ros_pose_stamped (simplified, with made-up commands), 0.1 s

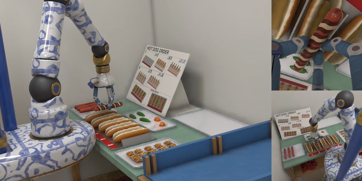R 359 185 87, 0 -1 -100, -1 100 -1, 17, tips 0 -21 146, 11 10 143, -10 9 143. Base. Camera -301 -1544 609, 41 88 -24, 89 -44 -9
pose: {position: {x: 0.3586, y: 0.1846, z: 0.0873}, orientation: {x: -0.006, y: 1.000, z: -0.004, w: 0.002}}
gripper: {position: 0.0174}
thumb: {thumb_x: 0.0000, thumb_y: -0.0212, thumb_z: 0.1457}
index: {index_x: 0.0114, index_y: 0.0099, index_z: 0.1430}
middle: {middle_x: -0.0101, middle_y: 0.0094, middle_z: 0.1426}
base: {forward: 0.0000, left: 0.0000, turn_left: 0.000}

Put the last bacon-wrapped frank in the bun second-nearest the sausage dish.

pose: {position: {x: 0.3582, y: 0.1843, z: 0.0863}, orientation: {x: -0.006, y: 1.000, z: -0.005, w: 0.002}}
gripper: {position: 0.0024}
thumb: {thumb_x: 0.0000, thumb_y: -0.0105, thumb_z: 0.1413}
index: {index_x: 0.0055, index_y: 0.0031, index_z: 0.1391}
middle: {middle_x: -0.0055, middle_y: 0.0035, middle_z: 0.1396}
base: {forward: 0.0000, left: 0.0001, turn_left: 0.000}
